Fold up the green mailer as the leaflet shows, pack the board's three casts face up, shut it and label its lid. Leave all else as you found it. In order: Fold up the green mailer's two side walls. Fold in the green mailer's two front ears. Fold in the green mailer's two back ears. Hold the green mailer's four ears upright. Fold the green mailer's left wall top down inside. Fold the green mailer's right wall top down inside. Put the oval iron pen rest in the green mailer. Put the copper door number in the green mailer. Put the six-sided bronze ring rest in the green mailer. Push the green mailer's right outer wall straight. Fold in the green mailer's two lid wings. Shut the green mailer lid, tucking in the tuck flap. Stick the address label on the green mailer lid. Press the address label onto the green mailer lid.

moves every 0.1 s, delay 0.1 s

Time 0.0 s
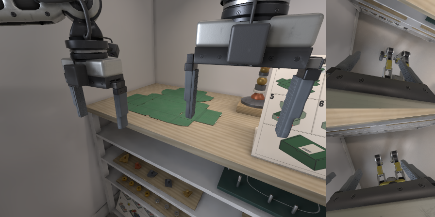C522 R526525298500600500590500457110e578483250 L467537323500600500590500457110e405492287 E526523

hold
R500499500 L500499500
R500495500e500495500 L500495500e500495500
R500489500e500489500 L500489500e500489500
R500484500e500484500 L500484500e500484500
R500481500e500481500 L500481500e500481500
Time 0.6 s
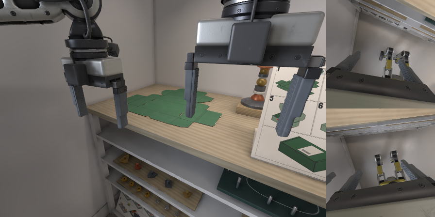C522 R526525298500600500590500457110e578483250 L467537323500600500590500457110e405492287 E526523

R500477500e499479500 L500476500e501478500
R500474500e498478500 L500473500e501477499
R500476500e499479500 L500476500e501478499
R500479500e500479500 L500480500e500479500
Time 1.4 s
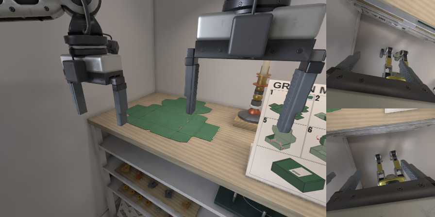C522 R526523298500600500590500457110e577482250 L467535323500600500590500457110e405490286 E526523

R500480500e500480500 L500480500e500480500
R500480500e500480500 L500481500e500480500
R500480500e500480500 L500480500e500480500
R500481500e500480500 L500480500e500480500
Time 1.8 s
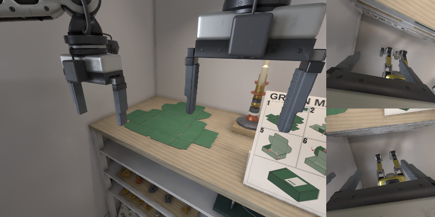C522 R526523298500600500590500457110e577482250 L467536323500600500590500457110e405490286 E526523

R500480500e500480500 L500480500e500480500
R500481500e501480500 L500481500e500480501
R500479500e500479500 L500479500e500479500
R500479500e500479500 L500479500e500479500
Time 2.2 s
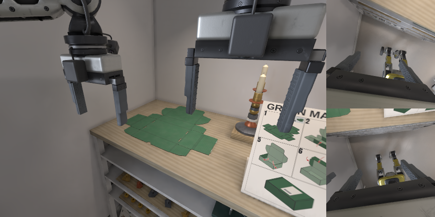C522 R526524298500600500590500457110e577482250 L467536323500600500590500457110e405490287 E526523

R500479500e500479500 L500479500e500479500
R500479500e500479500 L500479500e500479500
R500480500e500479500 L500480500e500479500
R500480500e500479500 L500480500e500480500
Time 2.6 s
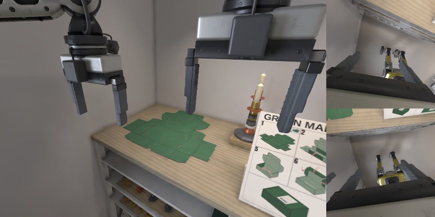C522 R526523298500600500590500457110e577483250 L467535323500600500590500457110e405491287 E526523

R500482500e501480500 L500482500e499481501
R500485500e502481501 L500486500e499482501
R500491500e502487501 L500491500e499487501
L500496500
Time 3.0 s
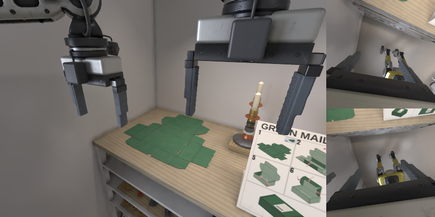C522 R526525298500600500590500457110e578483250 L467537323500600500590500457110e405492287 E526523

hold
hold
hold
hold
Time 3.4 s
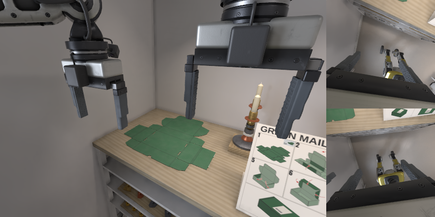C522 R526525298500600500590500457110e578483250 L467537323500600500590500457110e405492287 E526523

E498500
E484502
E457505
E424508
E392512
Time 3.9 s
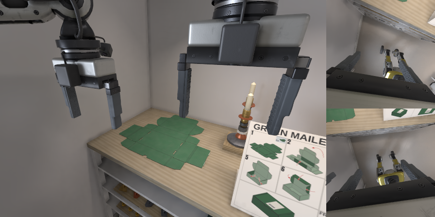C523 R519525300500600500594500466110e575483257 L458537319500600500594500466110e400492277 E521524

E368514
E356516
E356516
E369515
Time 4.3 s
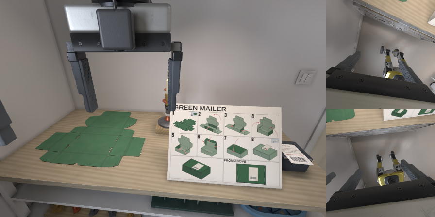C526 R478524298500600500598500520110e548482291 L416536282500600500598500521110e388490216 E489527

E394512
E428508
hold
hold
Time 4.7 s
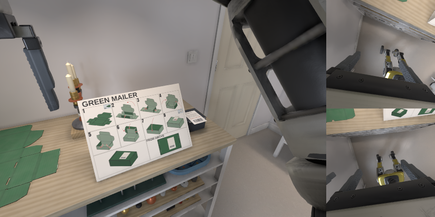C529 R450522281500600500580500560110e517480305 L400535240500600500580500560110e404489169 E464530

hold
hold
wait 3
E507502
E528508
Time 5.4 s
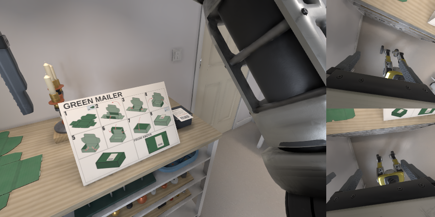C529 R448522280500600500578500563110e514480305 L400534237500600500578500563110e406489166 E462530

E560517
E594527
E622535
E639541
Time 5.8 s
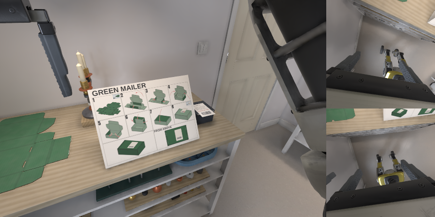C533 R459521290500600500589500546110e529479302 L404533258500600500589500546110e396488187 E474533

E644542
E635539
E613533
E581523
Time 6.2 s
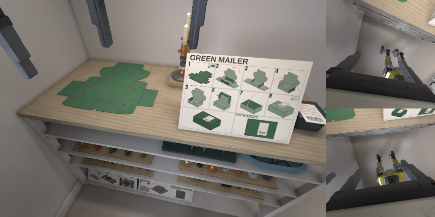C543 R502517305500600500599500488110e566475276 L438529309500600500599500489110e391484255 E508543

hold
hold
hold
hold
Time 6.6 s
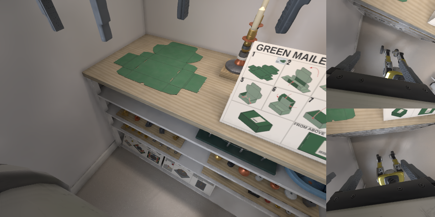C547 R522516303500600500592500461110e577474258 L462528325500600500592500462110e402483286 E524548

hold
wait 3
L501500500500499499500
L502501499499497497500
L504502499498495494500e495504497
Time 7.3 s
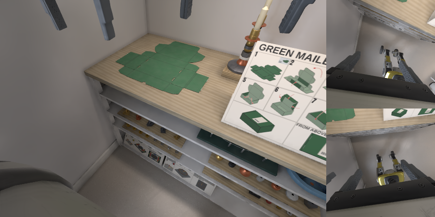C547 R523516303500600500592500461110e577474257 L463528325501600500593499462110e402483286 E524548

L507502499497493490500e493505495
L509502498496490487500e491506494
L511501498495487485500e489508494
L514500498494485483500e488511494
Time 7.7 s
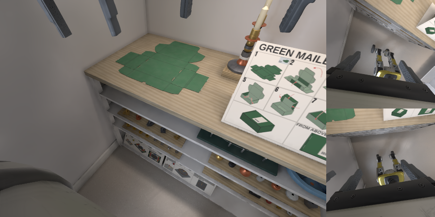C547 R523516303500600500592500461110e577474257 L467529325520598496595479477110e398486284 E524548

L517497499492483480500e486514493
L519494501490481477500e485516493
L521490502488479474500e485518493
L522486504485477472500e484521493
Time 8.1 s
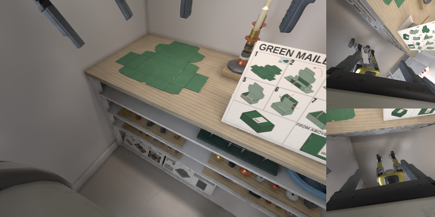C547 R523516303500600500592500461110e577474257 L475526325553585494585447509110e392492281 E524548

L522481507481476470500e485524495
L521477511477475468500e486526497
L519473516474475467500e487528498
L516470520470475466500e489531501
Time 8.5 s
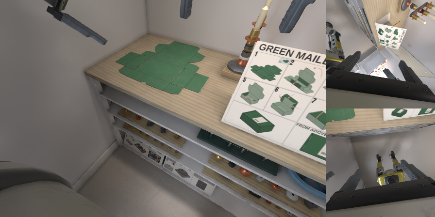C547 R523516303500600500592500461110e577474257 L483518329584554497549427549110e388500279 E524548

L512469525465477465500e491531503
L508471530461478465500e494531506
L504476535457480466500e497533510
L503484538454483466500e499532512
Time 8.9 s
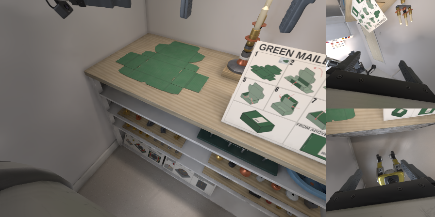C547 R523516303500600500592500461110e577474257 L487504342599502516486464592110e384516282 E524548

L503494540451485467500e502531516
L506506540448487470500
L512517538446490473500
L519531533444492477500
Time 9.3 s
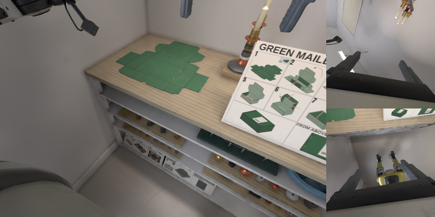C547 R523515303500600500592500461110e577474257 L490506359588481543470547583110e386529290 E524548

L526541525443494480500
L532552516441494484500
L535561506441494490500
L529563500441491493500e523504526
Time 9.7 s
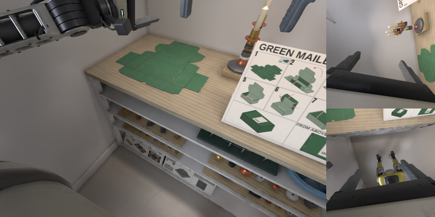C547 R523516303500600500592500461110e577474257 L500524366581499558483595525110e392533298 E524548

L518558498441486494500e520498522
L505549499444481495500e517492518
L495541499449477496500e513490514
L489534496454475497500e513488512
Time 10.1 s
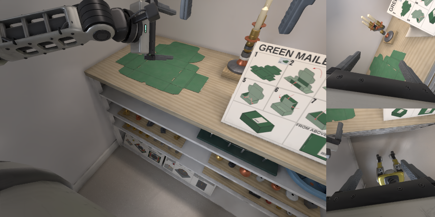C547 R523516303500600500592500461110e577474257 L506549366567546557503576435110e402532309 E524548

L486529492457474499500e512488511
L485525489461473500500e511489510
Re500499500 L483521485465472502500e511488508
L482516482468473504500e511486507
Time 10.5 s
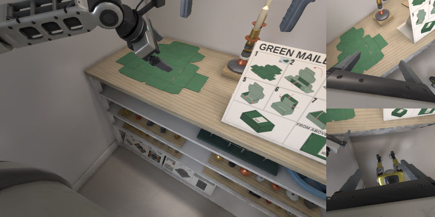C547 R523516303500600500592500461110e577474257 L501559362550573546532534411110e405529312 E524548

L482512481471474506500e511486507
L482508480475475507500e510487506
L482505480478476508500e509488505
L482502480481478509500e508488504
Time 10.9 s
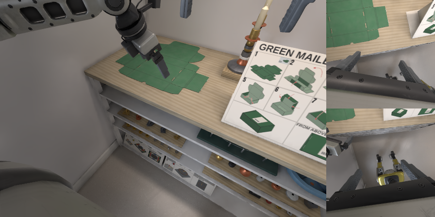C547 R523516303500600500592500461110e577474257 L493564353529592527563503423110e409523315 E524548

L483499481484480509500e507488503
L484497483486482509500e505489502
L486496485488484508500e505492502
L488496487491487507500e504492501
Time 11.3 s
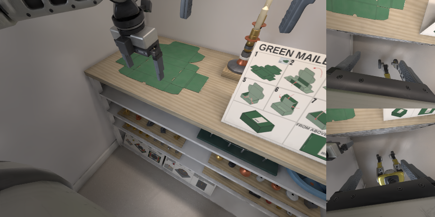C547 R523516303500600500592500461110e577474257 L486564345512599511583496445110e411518316 E524548

L489496489493489507500
L491496491494491506500
L494496493496494504500
L497498496498497503500
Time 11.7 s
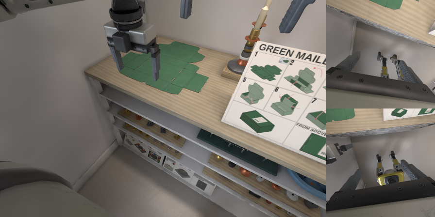C547 R523516303500600500592500461110e577474257 L481562340501600501591499459110e413515317 E524548

L498499498499498501500
hold
L500500500500500500500
hold
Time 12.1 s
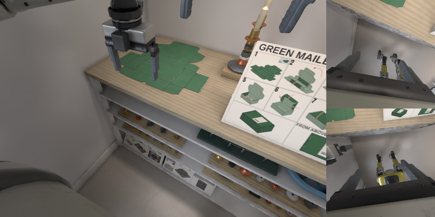C547 R523516303500600500592500461110e577474257 L481561340500600500592500461110e413515317 E524548

hold
B500500503
B500500512
B500500524
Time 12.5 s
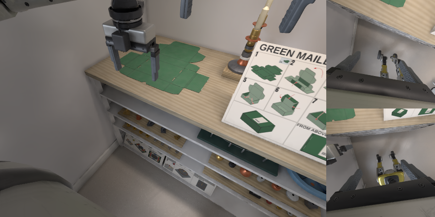C547 R523516303500600500592500461110e577474257 L481561340500600500592500461110e413515317 E524548

R499500500 L499500501 B500500537
L498500500 B500500548
B500500558
R499500500 B500500566
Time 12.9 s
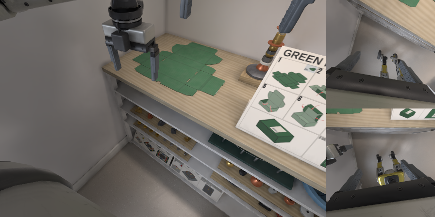C547 R522516303500600500592500461110e576474257 L481561340500600500592500461110e413515317 E524548

B500500572
R499500500 B500500576
L499500500 B500500577
B500500576
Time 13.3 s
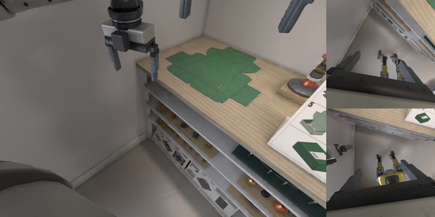C547 R522516303500600500592500461110e577474255 L481561340500600500592500461110e416515319 E524548

B500500573
B500500568
L501500500 B500500560
B500500551
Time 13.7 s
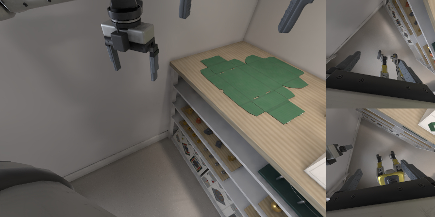C547 R522516303500600500592500461110e576474257 L481561340500600500592500461110e413515317 E524548

R501500500 B500500540
B500500528
L501500500 B500500514
R501500500 L502500500 B503500504
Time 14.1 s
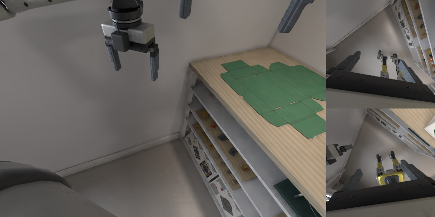C547 R522516303500600500592500461110e577474257 L481561340500600500592500461110e414515317 E524548

B512500500
L501500501 B525500499
B538500500
B548500500
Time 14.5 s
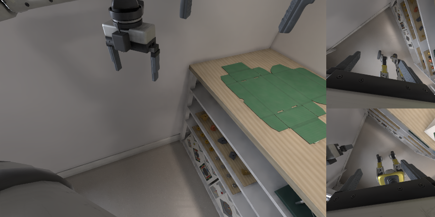C547 R522516303500600500592500461110e577474258 L481561340500600500592500461110e413515317 E524548

B556500500
R501500500 B561500500
B564500500
B563500500
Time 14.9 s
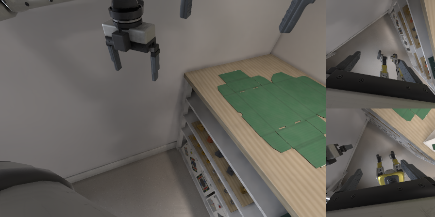C547 R523516303500600500592500461110e575474254 L481561340500600500592500461110e412515314 E524548

B560500500
B553500500
B544500500
B534500500
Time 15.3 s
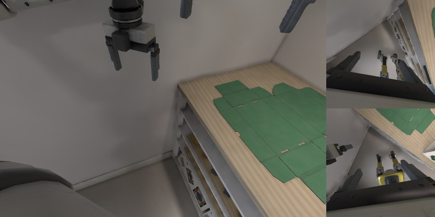C547 R523516303500600500592500461110e576474255 L481561340500600500592500461110e412515314 E524548

B522500500
B509500499
B500500494
B498500484
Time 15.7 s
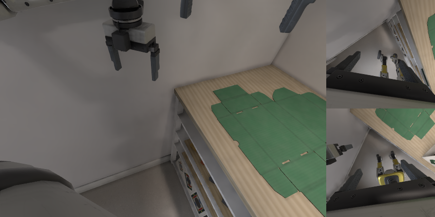C547 R523516303500600500592500461110e577474257 L481561340500600500592500461110e413515317 E524548

B499500472
B501500460
L502500501 B501500450
R501500500 B501500442
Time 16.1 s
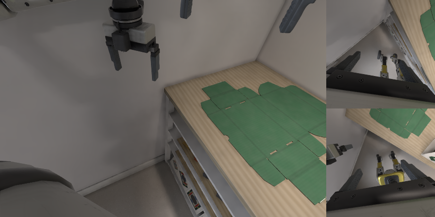C547 R523516303500600500592500461110e576474259 L481561340500600500592500461110e411515315 E524548

B500500435
R501500500 B500500428
B500500424
B500500422
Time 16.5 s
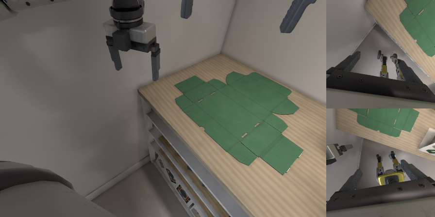C547 R523516303500600500592500461110e576474260 L481561340500600500592500461110e411515315 E524548

L501500500 B500500421
B500500422
B500500425
B500500430
